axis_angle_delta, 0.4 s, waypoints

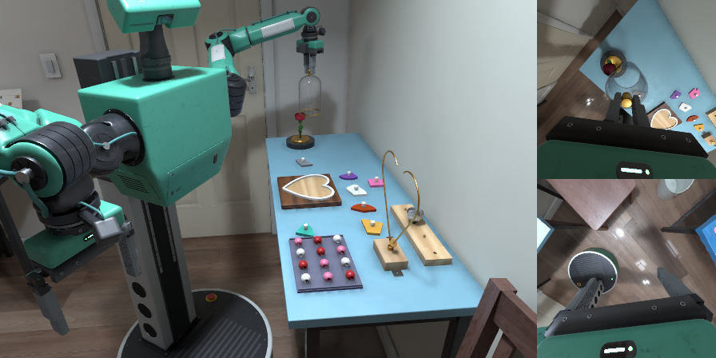R 344 -463 285, 0 0 -100, 0 -100 0, 110. L 117 778 347, 0 1 -100, 94 -35 0, 20. Base. Camera 760 -678 654, -46 77 -45, 87 49 -5

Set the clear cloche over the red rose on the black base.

right position: 0.0 0.0 0.0
left position: -5.7 2.4 1.2; rotation: -0.12 -0.21 -0.97 0.6; gripper: 1.3
base: 0.0 0.0 0.0
